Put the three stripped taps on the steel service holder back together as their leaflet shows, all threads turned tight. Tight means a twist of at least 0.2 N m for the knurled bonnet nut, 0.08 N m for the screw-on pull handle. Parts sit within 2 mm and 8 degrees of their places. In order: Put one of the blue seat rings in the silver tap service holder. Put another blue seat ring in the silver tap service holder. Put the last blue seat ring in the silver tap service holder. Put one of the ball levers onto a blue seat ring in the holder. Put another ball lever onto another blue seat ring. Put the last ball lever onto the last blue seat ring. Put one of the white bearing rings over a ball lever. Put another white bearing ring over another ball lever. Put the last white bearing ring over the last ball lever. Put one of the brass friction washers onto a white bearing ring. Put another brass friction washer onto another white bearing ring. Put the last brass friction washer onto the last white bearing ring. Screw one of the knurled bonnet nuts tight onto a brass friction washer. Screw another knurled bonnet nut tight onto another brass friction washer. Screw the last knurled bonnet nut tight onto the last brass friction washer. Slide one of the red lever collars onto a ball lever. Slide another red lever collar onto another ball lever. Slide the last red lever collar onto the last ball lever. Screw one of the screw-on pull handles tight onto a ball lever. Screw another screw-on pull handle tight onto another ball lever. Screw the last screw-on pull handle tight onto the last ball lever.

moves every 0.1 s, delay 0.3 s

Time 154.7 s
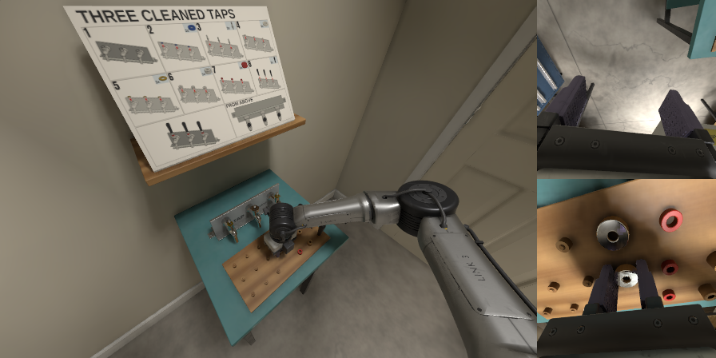C544 R508653314500600499580500560027e585582306 L400565241500600500594500533094e376522163 E481544

R499471533501504501500
R498470540501505501500
R499469545502505501500
R498469546502505501500
R498469546502506502500
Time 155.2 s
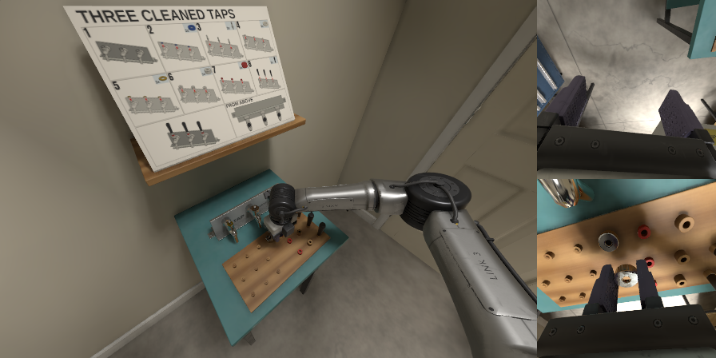C544 R507638327499600501583501556027e586575306 L400565241500600500594500533094e376522163 E481544

R498470544502506502500
R499476539502504501500e485487502
R499483532502503501500
R500494522
R500502512501502500500
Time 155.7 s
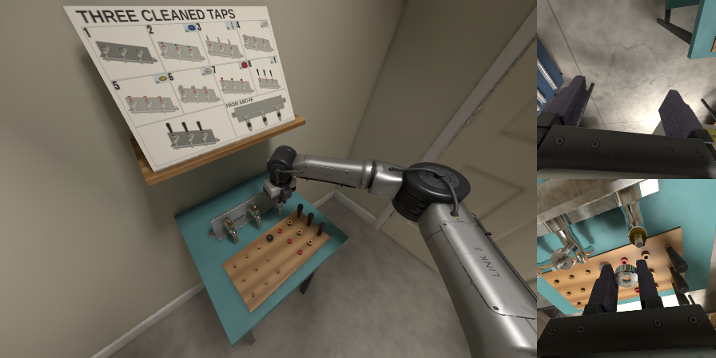C544 R506623349496600504587501549027e579569308 L400565241500600500594500533094e376522163 E481544

R500505505
R500504502
hold
hold
hold
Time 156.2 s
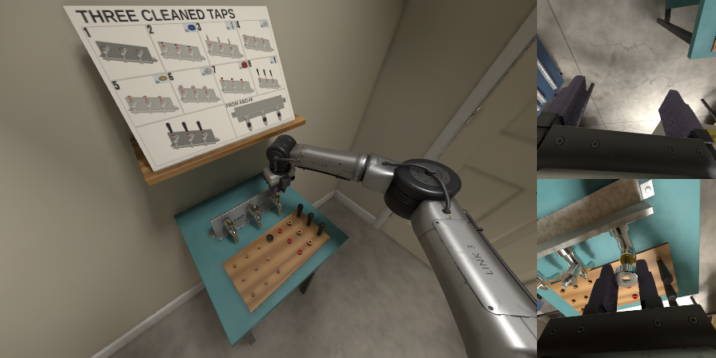C544 R506622356496600505589501546027e576568308 L400565241500600500594500533094e376522163 E481544

R500503500497500498500
R499506500494500496500
R499510500
R500512499
R501513499
R500511500
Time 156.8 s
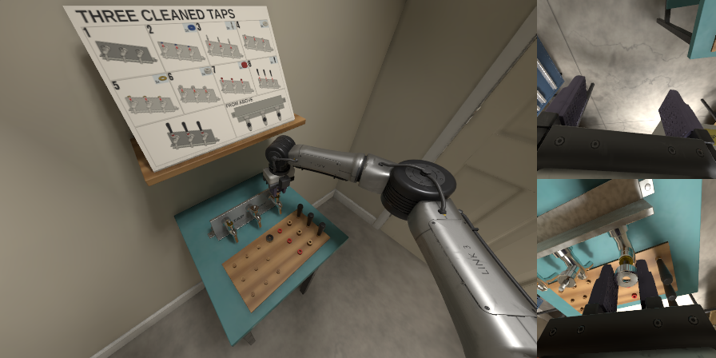C544 R506624356500600500589500546027e572570308 L400565241500600500594500533094e376522163 E481544

R499508501
R499505500
R500503499
hold
hold
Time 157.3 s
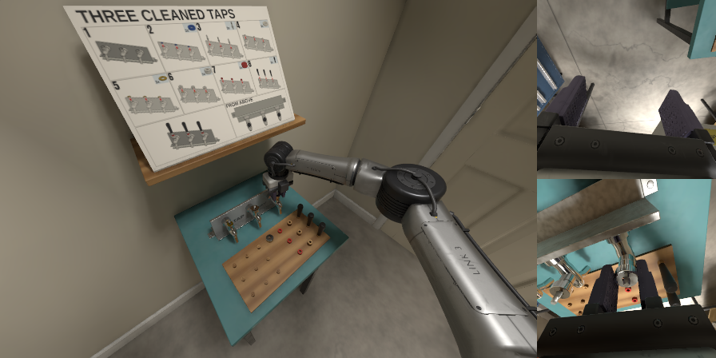C544 R506630356500600500589500546027e572572309 L400565241500600500594500533094e376522163 E481544

R500502499499522500500
R500502499499544500500
R499502500500555500500
R499502500500555500500
R499502500500556500500
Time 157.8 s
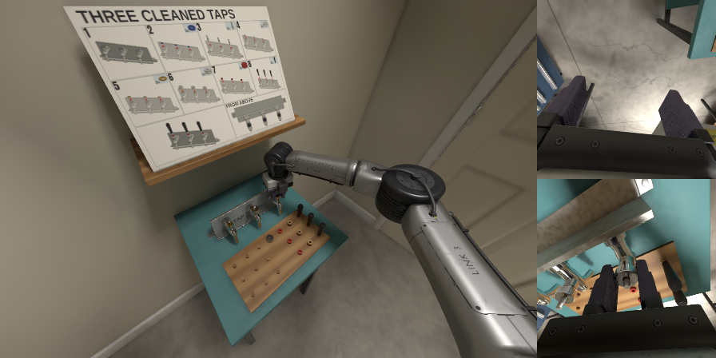C544 R506630356500600500598500519027e572572308 L400565241500600500594500533094e376522163 E481544

R499502500500556500500e498496500
R499502500500556500500
R499502500500556500500
R499502500500557500500
R500502500500556500500
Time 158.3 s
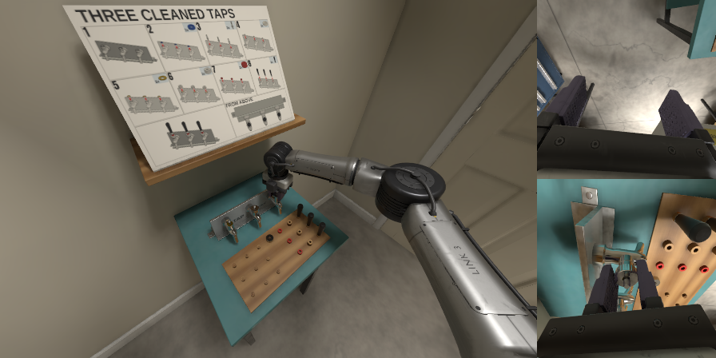C544 R506629356500600500571500430027e571571309 L400565241500600500594500533094e377522163 E481544

R500502500500556500500
R500502500500556500500
R500502500500556500500
R500502500500556500500
R500502500501556500500e499495500
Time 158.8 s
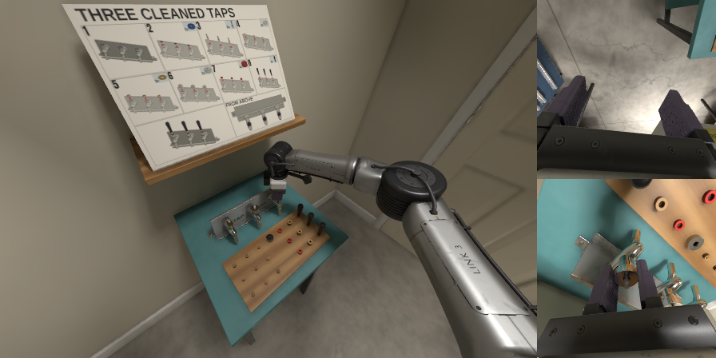C544 R506629356500600500480500402027e571570308 L400565241500600500594500533094e377522163 E481544

R500502500501556500500
R500502500500556500500
R500502500500556500500
R500502500500556500500
R500502500500556500500
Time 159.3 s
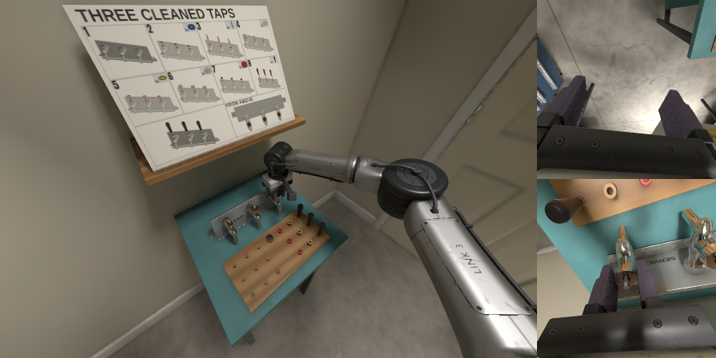C544 R506629356500600500408500462027e571569308 L400565241500600500594500533094e376522163 E481544

R500502500500556500500
R500502500500556500500
R500502500500556500500e498496500
R500502500500556500500
R500502499500556500500
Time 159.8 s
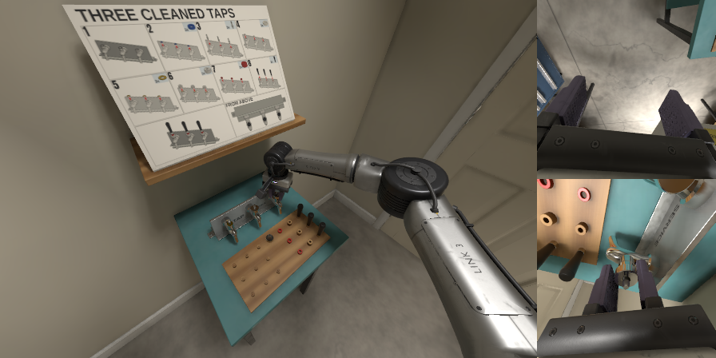C544 R506629356500600500417500556027e571568308 L400565241500600500594500533094e376522163 E481544

R500502499500556500500
R500502499500556500500
R500502499500552500500
R500502499500534500500
R500502499500515500500
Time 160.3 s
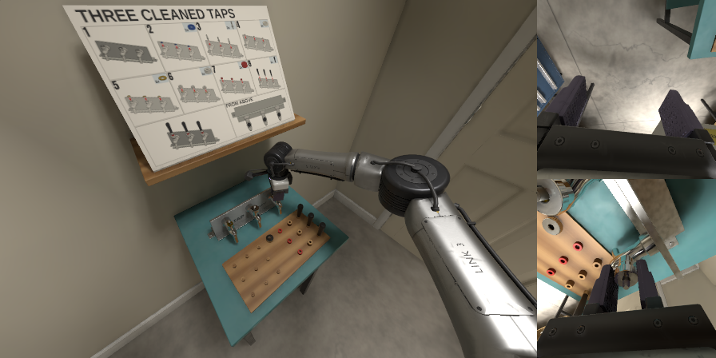C544 R506630356500600500500500600027e570566308 L400565241500600500594500533094e376522163 E481544

hold
hold
R500502500500500500510
R500502500500500500507
hold
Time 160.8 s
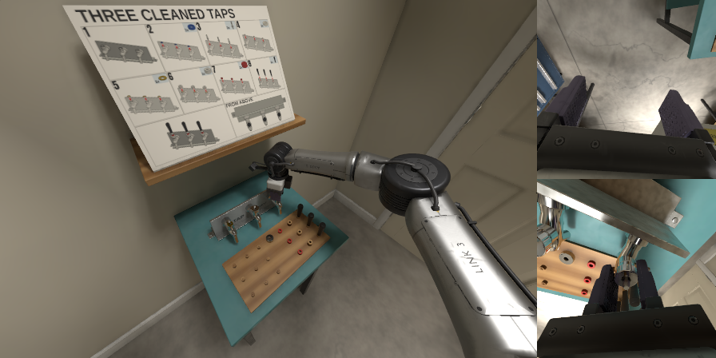C544 R506630356500600499530500595027e570565308 L400565241500600500594500533094e376522163 E481544

hold
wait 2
R500500500500496500500
R500500500500477500500e501497499
R500500500500455500500
R500499500500444500500
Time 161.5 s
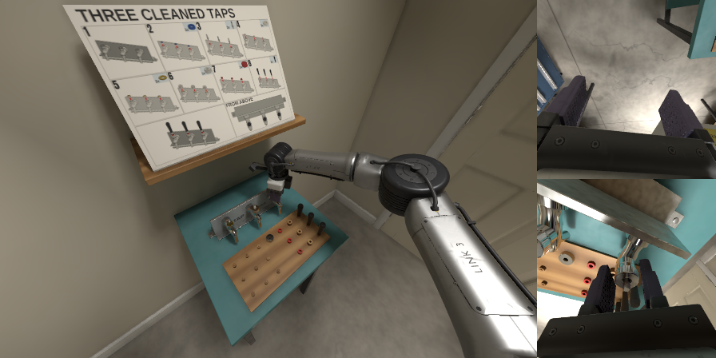C544 R506630356500600500530500595034e570566308 L400565241500600500594500533094e377522163 E481544

R500500500500441500500
R500500500501441500500
R500500500500441500500
R500500500500441500500
R500500501500441500500
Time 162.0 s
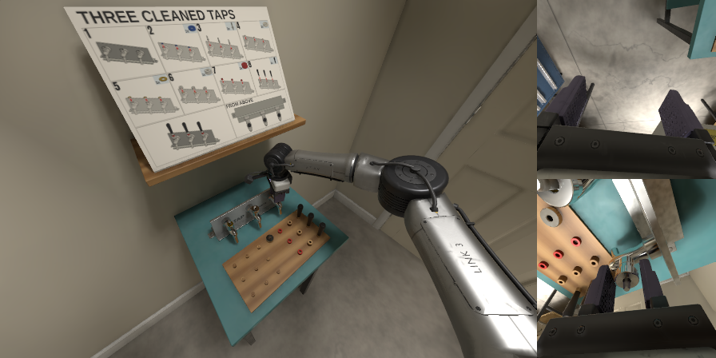C544 R507630361500600500450500587034e571567313 L400565247500600500595500532094e376522169 E481544

R500500500500441500500
R500500500500442500500
R500500500500441500500
R500500500500441500500e500500500
R500501500500441500500
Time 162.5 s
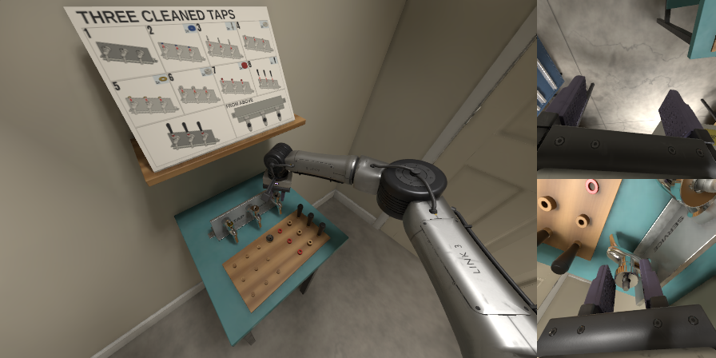C544 R507630361500600500400500501034e572569313 L400565247500600500595500532094e376522169 E481544

R500500500500442500500
R501501500500442500500
R500500500500441500500
R500500500500441500500
R499499500500441500500
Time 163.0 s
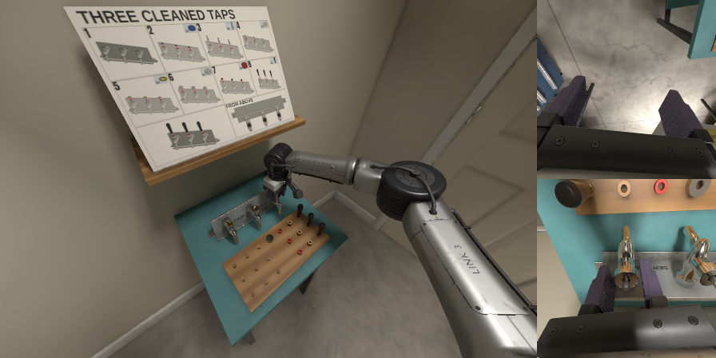C544 R507630361500600500449500414034e572570313 L400565247500600500595500532094e376522169 E481544

R500500500500442500500
R500500500500441500500
R500501500500441500500e499499500
R500500500500441500500
R500499500500441500500
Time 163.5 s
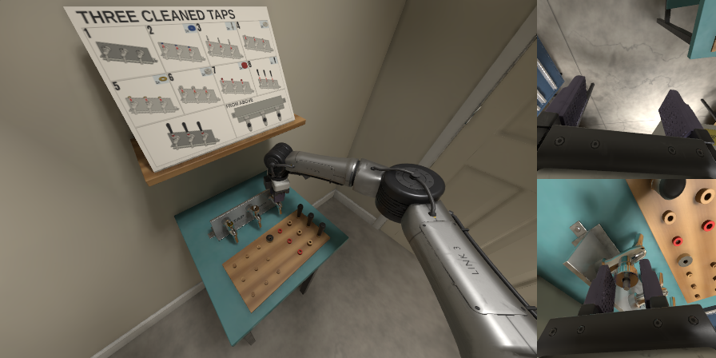C544 R507630361500600500548500412034e573572313 L400565247500600500595500532094e376522169 E481544

R500499500500441500500
R500501500500442500500
R500501500500442500500
R500500500500441500500
R500500500500445499500
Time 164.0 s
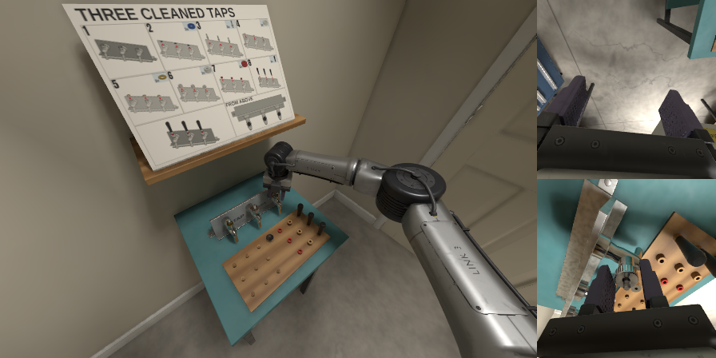C544 R506630356500600500600500499034e572572309 L400564241500600500594500533094e377522163 E481544

R500500500500464499500
hold
hold
hold
R500500500500500500466
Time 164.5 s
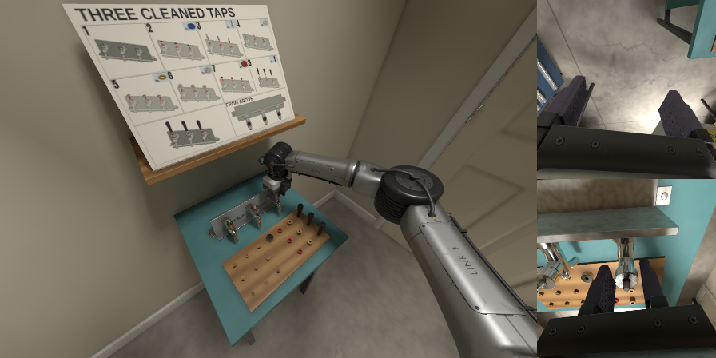C544 R506630356501600500568500574034e572573309 L400565241500600500594500533094e377522163 E481544

hold
hold
hold
hold
hold
R500500500500513500500
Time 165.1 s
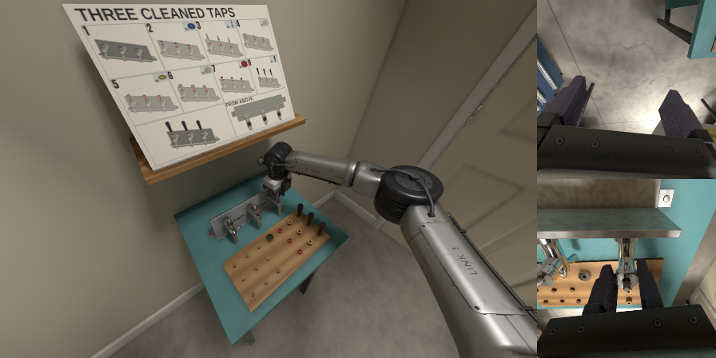C544 R506630356501600500567500574027e572573309 L400565241500600500594500533094e377522163 E481544

R500500500500535500500e499496500
R500500500500552500500
R500500500501558500500
R500500500501558500500
R500500500500558500500
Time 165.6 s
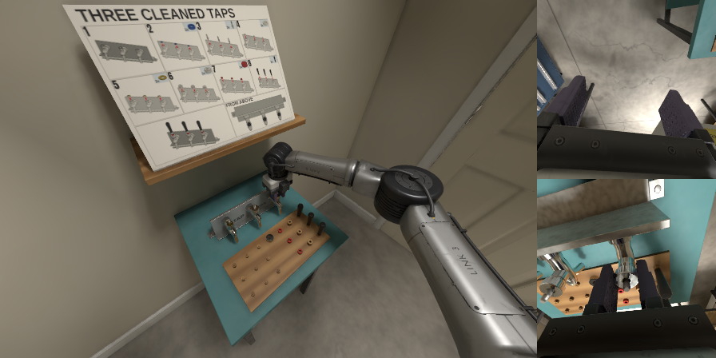C544 R506630356501600499592500540027e572572309 L400565241500600500594500533094e376522163 E481544

R500500500500559500500
R500500500500559500500e499496500
R500500500501559500500
R500500500501559500500
R500500500500559500500
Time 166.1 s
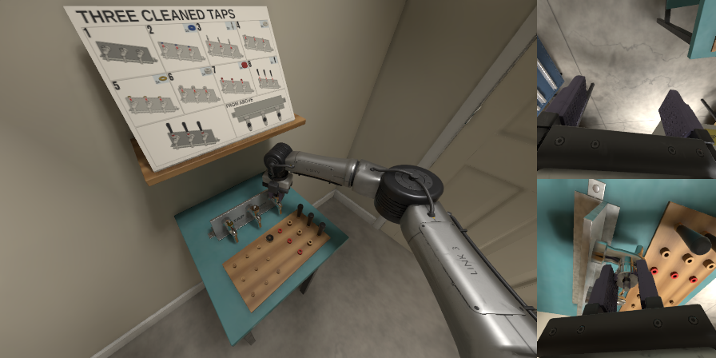C544 R506631356500600500581500441027e572572309 L400565241500600500594500533094e376522163 E481544

R500500500500559500500
R500500500501559500500
R500500500501559500500e501495499
R500500500500559500500
R500500500500558500500
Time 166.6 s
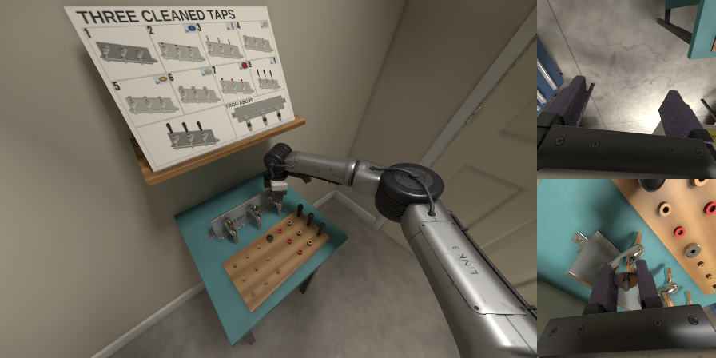C544 R507630361500600500489500401027e572571313 L400565247500600500595500532094e376522169 E481544

R500500500501558500500
R500500500501559500500
R500500500500559500500
R500500500500559500500e498494500
R500500500500559500500
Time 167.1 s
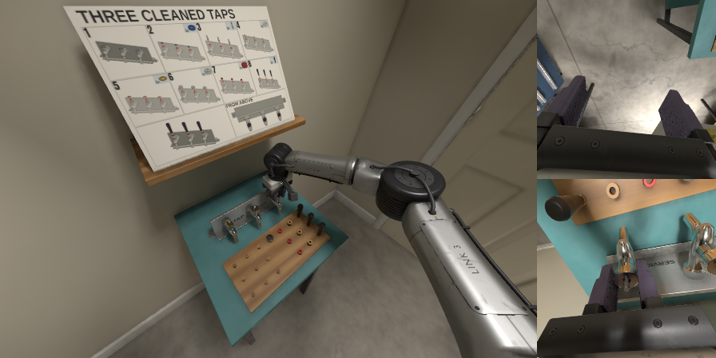C544 R506631356500600500409500459027e571570309 L400565241500600500594500533094e376522163 E481544

R500500500500559500500
R500500500500559500500
R500500500500559500500
R500500500500559500500
R500500500500559500500
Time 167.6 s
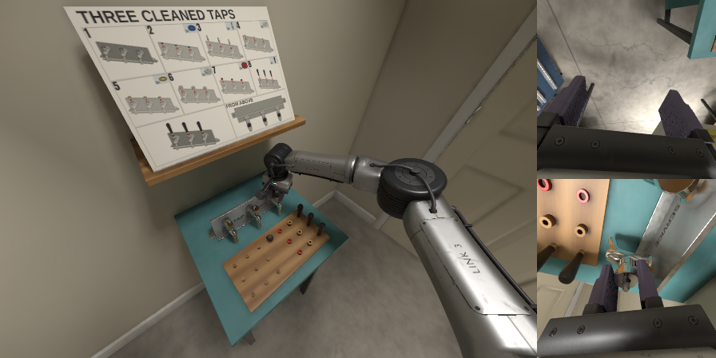C544 R507630361500600500413500550027e571568313 L400565247500600500595500532094e376522169 E481544

R500500500500558500500
R500500500500558500500e499493499
R500500500500546500500
R500500500500525500500
hold
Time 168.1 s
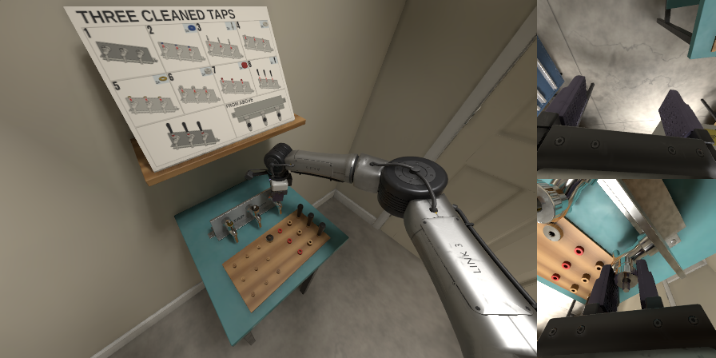C544 R507630361500600500510500600027e571566313 L400565247500600500595500532094e376522169 E481544

hold
hold
R500500500500500500510
R500500500500500500507
hold
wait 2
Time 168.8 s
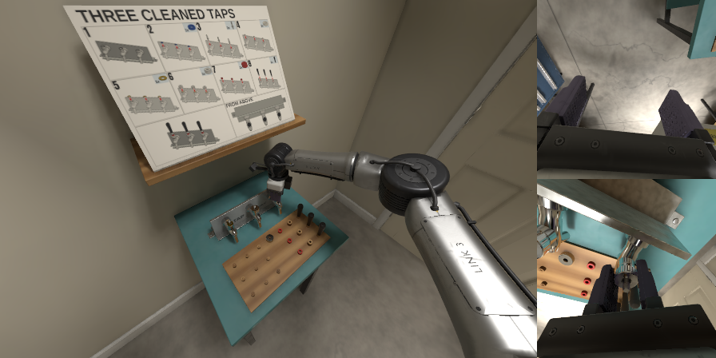C544 R506631356500600500530500595027e570565308 L400565241500600500594500533094e376522163 E481544

hold
R500500500500487500500
R500500500500465500500
R500500500500448500500
R500500500500442500500
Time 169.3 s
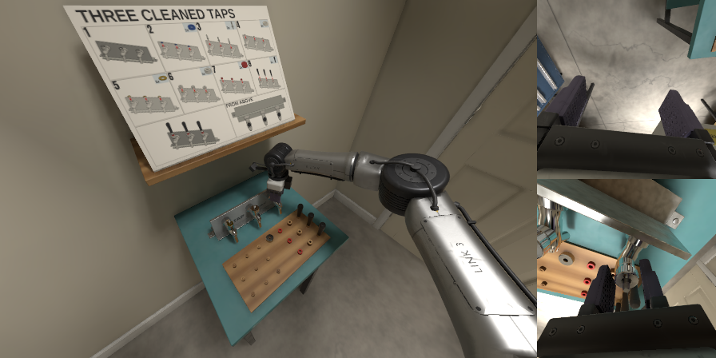C544 R506631356500600500530500595034e570565308 L400565241500600500594500533094e376522163 E481544

R500500500500441500500
R500500500500441500500
R500500500500441500500
R500500500500441500500
R500500500500442500500e500500500
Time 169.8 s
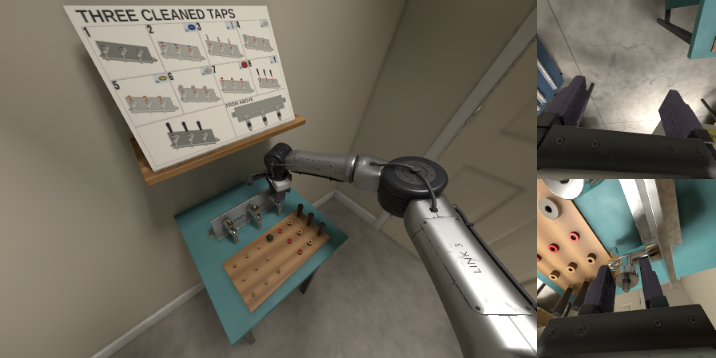C544 R506631356500600499441501581034e571568308 L400565241500600500594500533094e376522163 E481544

R500500500500442500500
R500499500500441500500
R500500500500441500500
R500500500500441500500
R500501500500441500500
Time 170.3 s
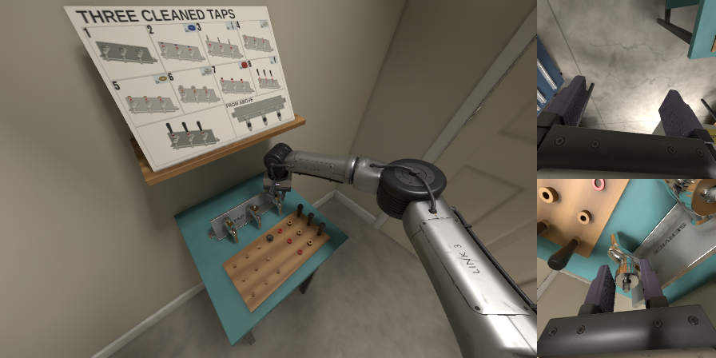C544 R506631356500600500401500490034e571569309 L400565241500600500594500533094e376522163 E481544

R500500500500442500500
R500500500500441500500
R500500500500441500500
R500500500500441500500e501501500
R500500500499442500500
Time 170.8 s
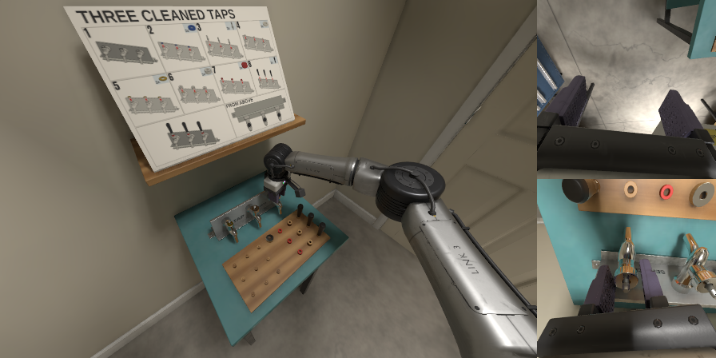C544 R506631356500600500459500409034e572571309 L400565241500600500594500533094e376522163 E481544

R500500500499441500500
R500501500500441500500
R500500500500441500500
R500500500500441500500
R499499500500441500500
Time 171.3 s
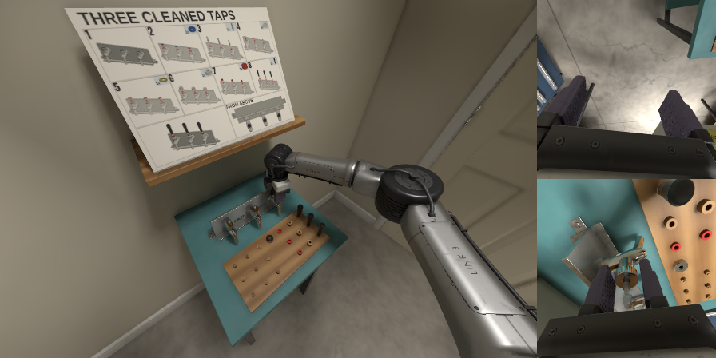C544 R507631361500600500558500418034e573572313 L400565247500600500595500532094e376522169 E481544

R500500500500441500500e499498500 Le501500500
R500500500500442500500
R500500501500441500500
R500500500500442500500
R500500500500454500500
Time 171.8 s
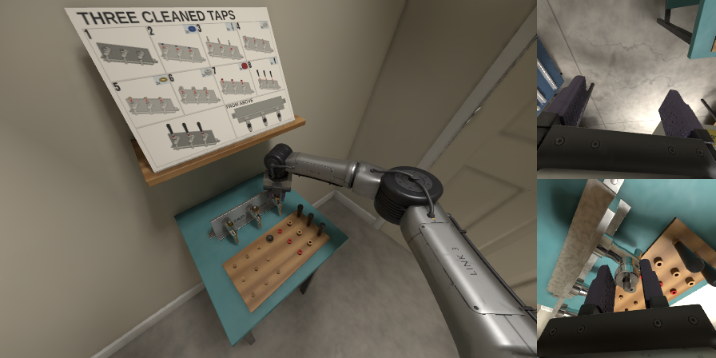C544 R507631361500600500600500509034e573573313 L400565247500600500595500532094e376522169 E481544

R500500500500476500500
hold
R500500500500499500500
hold
hold
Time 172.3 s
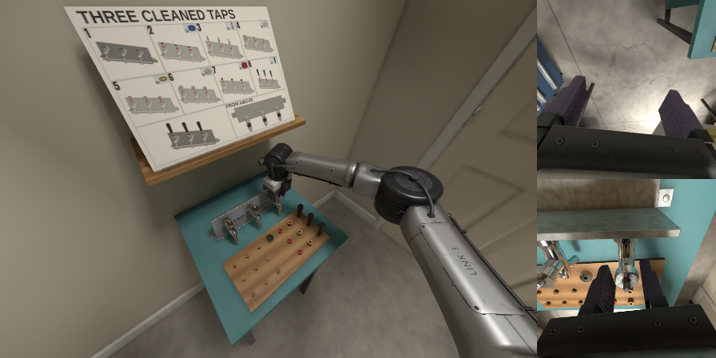C544 R507630361500600500569500573034e573573313 L400565247500600500595500532094e376521169 E481544

R500500500500500500466
hold
hold
hold
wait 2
R500500500500513500500
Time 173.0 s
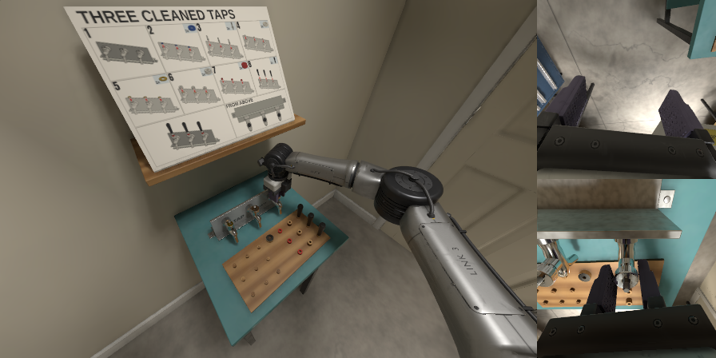C544 R507630361500600500568500573027e573573313 L400565247500600500595500532094e376521169 E481544

R500500500500535500500
R500500500500552500500
R500500500500558500500
R500500500500559500500e499496500 Le500501500
R500500500500559500500
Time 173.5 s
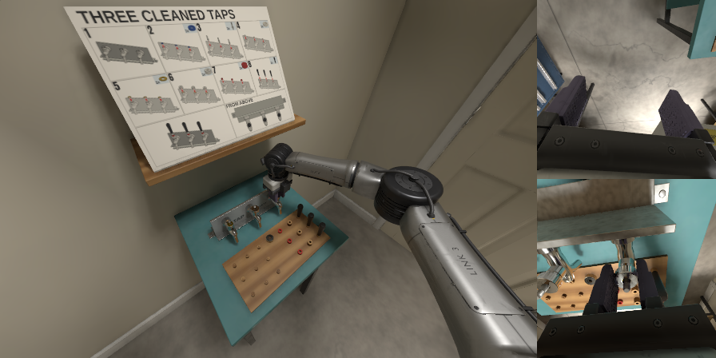C544 R507630361500600500587500549027e573573313 L400565247500600500595500532094e376521169 E481544

R500500500500559500500
R500500500500559500500
R500500500500558500500
R500500500500558500500
R500500500500559501500e500495500
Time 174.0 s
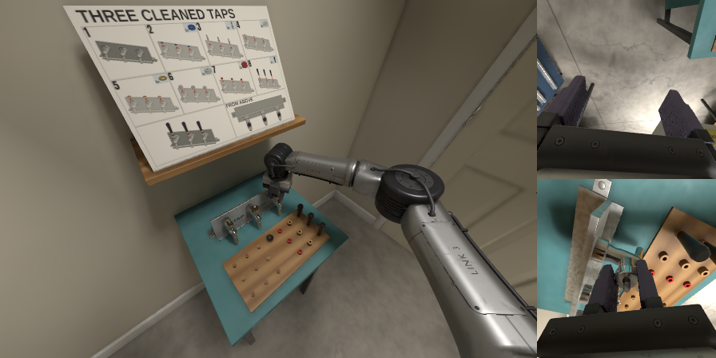C544 R506631356500600500587500450027e572572309 L400565241500600500594500533094e376522163 E481544

R500500500500560501500
R500500500500559500500
R500500500500559500500
R500499500500559500500
R500499500500559500500
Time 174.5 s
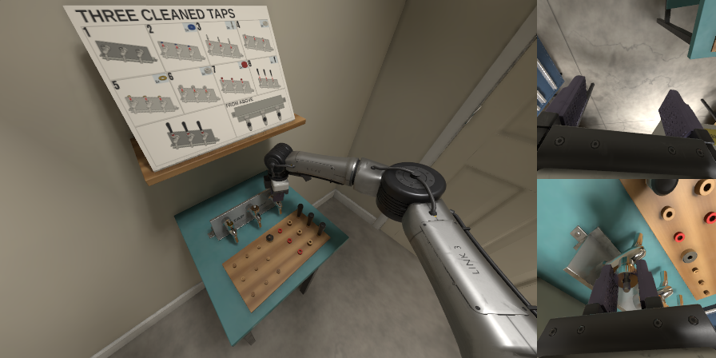C544 R506631356499600500500500400027e572571309 L400565241500600500594500533094e377522163 E481544

R500499500500558500500
R500499500500559500500
R500499500500559500500e500494499
R500499500500559501500
R500499500500559501500
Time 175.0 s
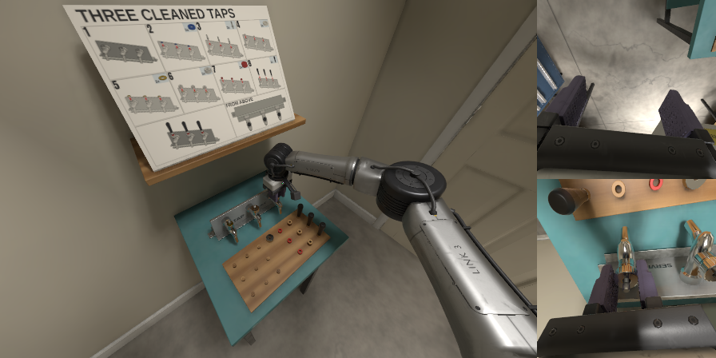C544 R506631356500600500420500440027e572570309 L400565241500600500594500533094e377522163 E481544

R500499500500559500500
R500499500500559500500
R500499500500559500500
R500499500500558500500e499493499
R500499500500558500500
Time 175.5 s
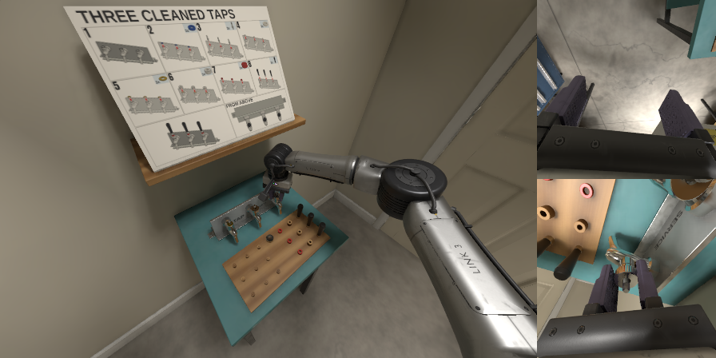C544 R506631356500600500413500549027e571569309 L400565241500600500594500533094e376522163 E481544

R500499500500559500500
R500499500500559500500
R500499500500547500500
R500499500500524500500
hold
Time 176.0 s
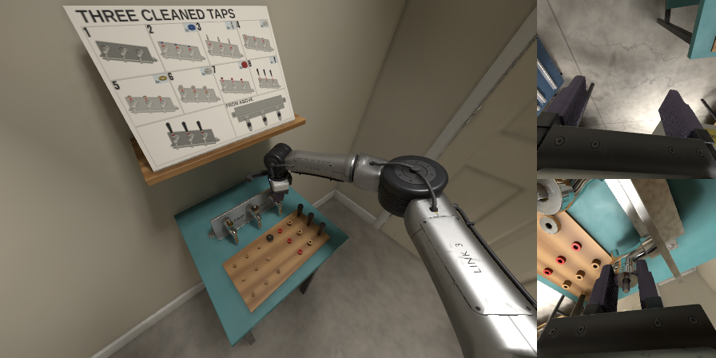C544 R506631356500600500499500600027e570566308 L400565241500600500594500533094e377522163 E481544

hold
R500499500500500500500
hold
R500499500500500500510
R500499500500500500507
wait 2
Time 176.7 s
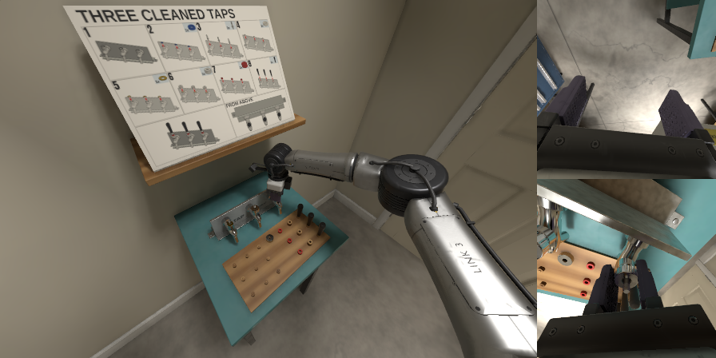C544 R506631356500600500530500595027e570566308 L400565241500600500594500533094e377522163 E481544

R500500500500488500500
R500500500500465500500
R500500500500448500500
R500501500500442500500
R500500500500441500500
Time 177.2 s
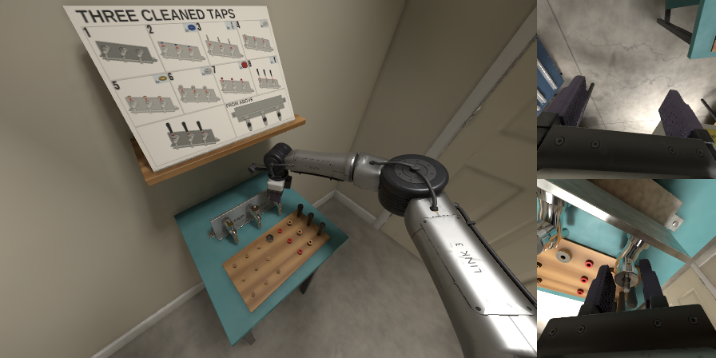C544 R506631356500600500509500600034e570566308 L400565241500600500594500533094e377522163 E481544

R501500500500441500500e501500500
R501500500500441500500
R500500500500441500500
R500501500500442500500
R500500500500442500500
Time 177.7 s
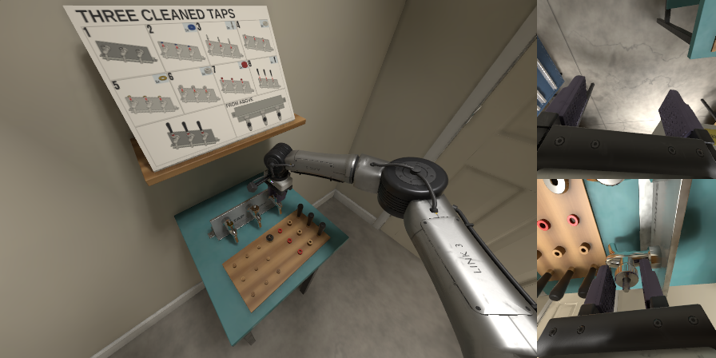C544 R506630356500600500419500558034e571568308 L400565241500600500594500533094e377522163 E481544

R500500500500441500500
R500500500500441500500
R500500500500441500500
R500500500500441500500
R500500500500441500500e500500500
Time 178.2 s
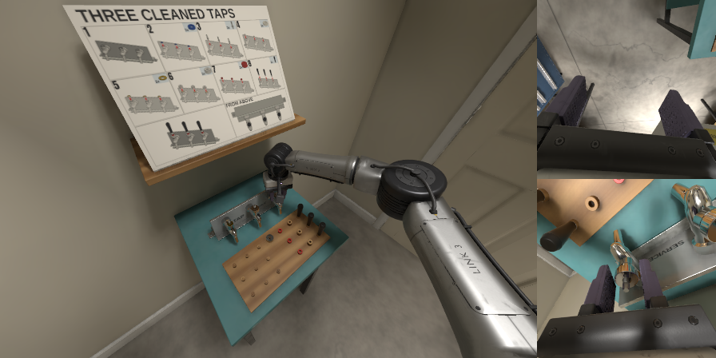C544 R506631356500600500409500459034e571570309 L400565241500600500594500533094e377522163 E481544

R500500500500442500500
R500500500500441500500
R500500500500441500500
R500500500500441500500
R500500500500442500500
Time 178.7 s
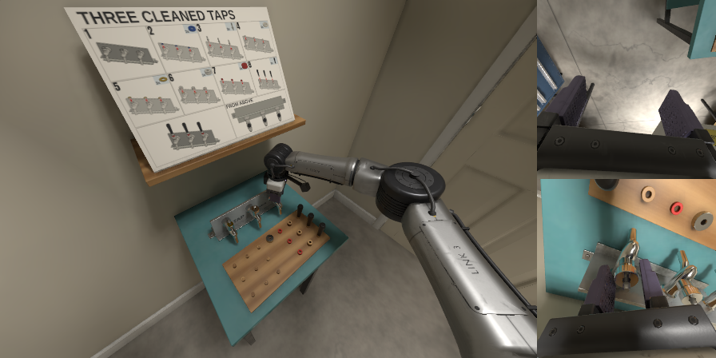C544 R507631361500600500488500401034e572571313 L400565247500600500595500532094e376522169 E481544

R500500500500441500500
R500500500500441500500
R500500500500441500500
R500500500500441500500e499499500 Le501500500
R500500500500441500500
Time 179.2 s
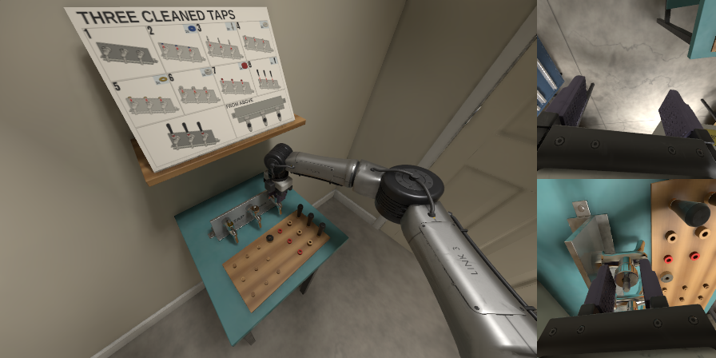C544 R507631361500600500580500440034e573573313 L400565247500600500595500532094e376522169 E481544

R500500500500442500500
R500500500500442500500
R500500500500441500500
R500500500500454500500
R500500500500476499500
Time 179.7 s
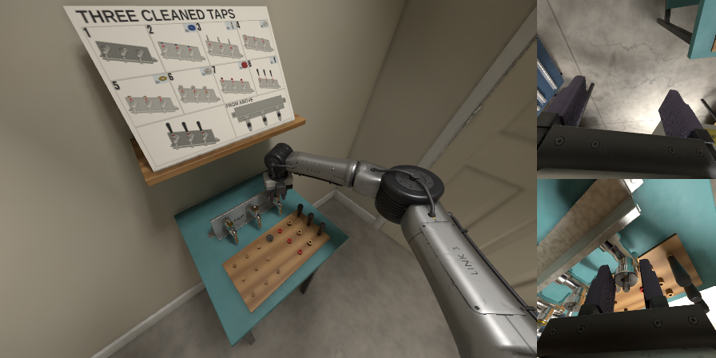C544 R506631356500600500595500530034e572573309 L400565241500600500594500533094e377522163 E481544

R500500500500493499500
R499500500500499500500
R500500500
hold
R500500500500500500466
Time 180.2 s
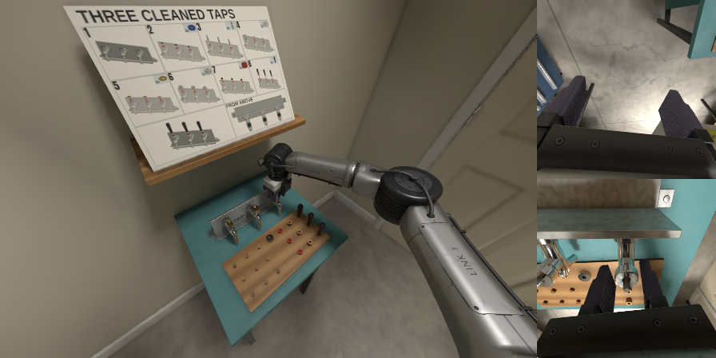C544 R506631356500600500567500574034e572574309 L400565241500600500594500533094e377522163 E481544

hold
hold
hold
hold
hold
R500500500500513500500
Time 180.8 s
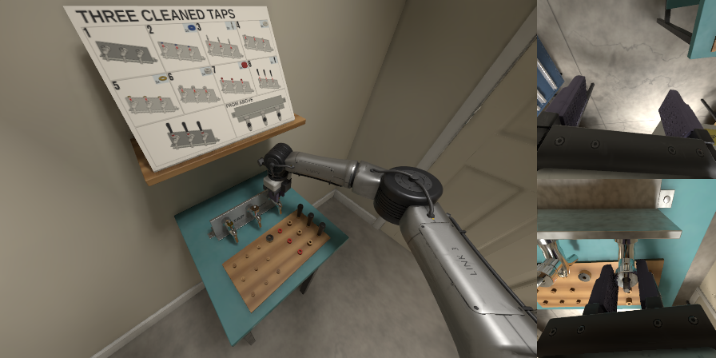C544 R506631356500600500567500574027e572574309 L400565241500600500594500533094e377522163 E481544

R500500500500535500500
R500500500500552500500e500497501
R500500500500558500500
R500500500500558500500
R500500500500559500500
R500500500500559500500
